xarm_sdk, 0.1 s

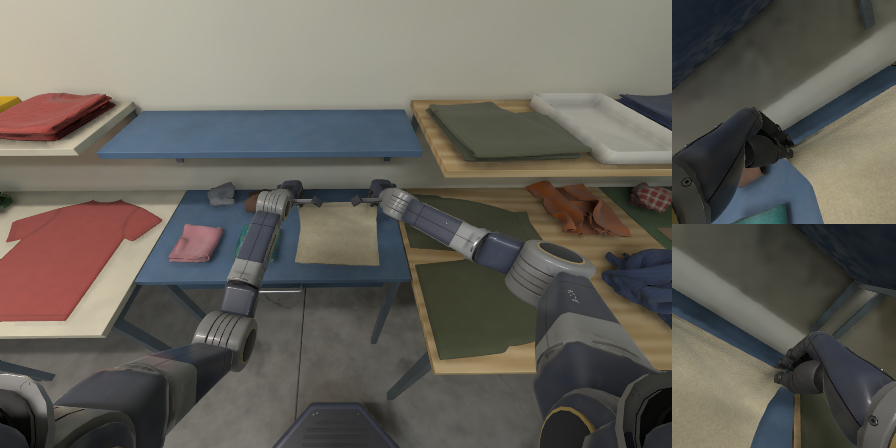R 725 -124 926, 33 9 -94, 94 0 34, 0, tips 15 42 125, 22 55 127, 2 50 125, -12 47 122, -28 49 110. L 724 118 924, 33 -9 -94, -94 0 -33, 0, tips 15 -44 125, 22 -54 127, 2 -49 126, -12 -47 122, -28 -49 109. Base. Head 0 48. Camera 114 -1 1501, 67 0 -75, 0 -100 0
right.set_servo_cartesian([725.3, -123.9, 926.3, 160.3, -4.9, 91.7])
right.set_gripper_position(0)
right.move_thumb(15.4, 41.6, 125.1)
right.move_index(22.5, 55.0, 126.9)
right.move_middle(1.6, 49.7, 124.9)
right.move_ring(-12.5, 47.3, 121.9)
right.move_little(-27.8, 49.5, 109.6)
left.set_servo_cartesian([723.6, 117.6, 924.0, -160.5, -4.9, -91.4])
left.set_gripper_position(0)
left.move_thumb(15.4, -43.5, 125.4)
left.move_index(22.0, -54.1, 126.5)
left.move_middle(1.6, -49.2, 126.2)
left.move_ring(-12.2, -46.9, 121.5)
left.move_little(-27.9, -49.0, 109.1)
base.move(0.0, 0.0, 0.0)
head.move(-0.1, 48.1)

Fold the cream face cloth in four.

right.set_servo_cartesian([735.8, -124.2, 913.3, 160.1, -4.9, 91.6])
right.move_thumb(20.3, 82.1, 102.3)
right.move_index(19.3, 29.1, 114.5)
right.move_middle(4.8, 39.1, 119.0)
right.move_ring(-12.5, 47.4, 121.9)
right.move_little(-27.7, 49.5, 109.6)
left.set_servo_cartesian([734.0, 118.3, 912.1, -160.3, -4.9, -91.4])
left.move_thumb(21.0, -87.1, 101.3)
left.move_index(18.7, -29.6, 114.5)
left.move_middle(5.3, -37.3, 119.4)
left.move_ring(-12.2, -47.2, 121.6)
left.move_little(-27.7, -49.8, 109.0)
head.move(-0.2, 48.2)
